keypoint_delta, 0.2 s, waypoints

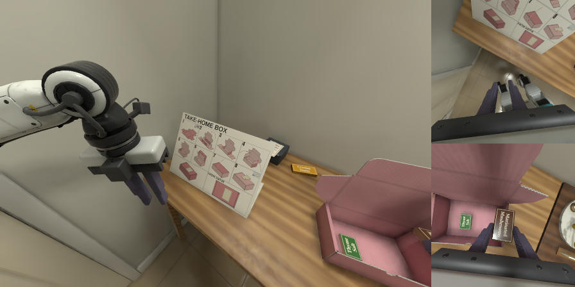R 567 420 111, 16 98 15, 92 -9 -39, 55. L -146 318 191, 9 100 0, 100 -9 -1, 30. Camera 559, 0 62 79, 100 0 0

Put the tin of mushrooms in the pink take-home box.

R453532493507480548497491554 L500500500500500499500500499
